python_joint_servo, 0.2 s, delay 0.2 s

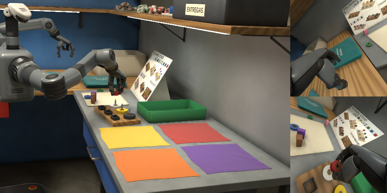R joints 19 85 -4 130 85 -68 18, 511 -257 109, -1 1 -100, 87 50 0, 32, tips 16 21 123, 26 71 125, 6 67 124, -14 43 57. L joints 82 135 -71 118 -68 61 -172, 420 398 208, 1 0 -100, -100 -5 -1, 65, tips 17 -6 124, 27 -87 124, 6 -88 124, -13 -40 67. Torso joints 480. Base. Camera -193 -1966 549, 44 86 -24, 89 -44 5
right.servo_j([0.332, 1.482, -0.076, 2.271, 1.488, -1.181, 0.323])
right.gripper.move(0.032)
right.move_thumb(0.016, 0.021, 0.123)
right.move_index(0.026, 0.071, 0.125)
right.move_middle(0.006, 0.067, 0.124)
right.move_ring(-0.014, 0.043, 0.057)
left.servo_j([1.437, 2.363, -1.235, 2.060, -1.190, 1.069, -3.009])
left.gripper.move(0.065)
left.move_thumb(0.017, -0.006, 0.124)
left.move_index(0.027, -0.087, 0.124)
left.move_middle(0.006, -0.088, 0.124)
left.move_ring(-0.013, -0.040, 0.067)
torso.move(0.480)
base.move(0.000, 0.000, 0.000)

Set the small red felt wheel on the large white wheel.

right.servo_j([0.303, 1.481, -0.075, 2.275, 1.464, -1.164, 0.327])
right.gripper.move(0.017)
right.move_thumb(0.017, 0.032, 0.121)
right.move_index(0.025, 0.064, 0.124)
right.move_middle(0.006, 0.063, 0.123)
right.move_ring(-0.013, 0.043, 0.057)
left.servo_j([1.437, 2.363, -1.235, 2.061, -1.191, 1.069, -3.009])
left.gripper.move(0.064)
left.move_index(0.028, -0.087, 0.124)
